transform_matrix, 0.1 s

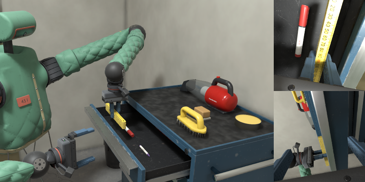R 556 -160 83, 47 88 0, 0 0 -100, 110. L 522 125 86, 0 1 -100, -71 -70 -1, 17. Camera 1030 -963 606, -33 89 -32, 93 35 2
right matrix: 0.882 -0.003 0.472 0.556 -0.472 -0.002 0.882 -0.160 -0.002 -1.000 -0.003 0.083; gripper: 0.110
left matrix: 0.704 -0.711 0.000 0.522 -0.711 -0.704 0.008 0.125 -0.006 -0.006 -1.000 0.086; gripper: 0.017

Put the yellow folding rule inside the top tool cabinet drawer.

right matrix: 0.882 -0.002 0.471 0.556 -0.471 -0.001 0.882 -0.159 -0.001 -1.000 -0.002 0.083
left matrix: 0.703 -0.711 0.001 0.522 -0.711 -0.703 0.007 0.125 -0.005 -0.006 -1.000 0.049; gripper: 0.001
